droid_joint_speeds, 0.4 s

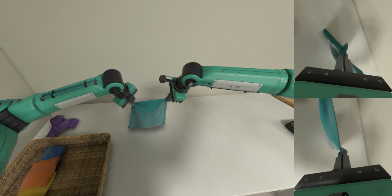R joints 110 49 -101 117 -98 66 -19, 596 -165 298, 45 21 -87, 89 -4 45, 3. L joints 86 31 -76 112 68 -82 -56, 599 30 283, 45 -27 -85, 58 -64 51, 4. Torso joints 639. Base. Head -5 36. Camera 143 -8 645, 80 -7 -59, -9 -100 0

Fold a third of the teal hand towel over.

[-0.07, 0.13, -0.01, 0.35, -0.05, 0.05, 0.20, 1.00, -0.11, 0.06, -0.03, 0.32, 0.01, -0.07, 0.24, 1.00, 0.000, 0.000, 0.000, 0.000, 0.00, 0.00]
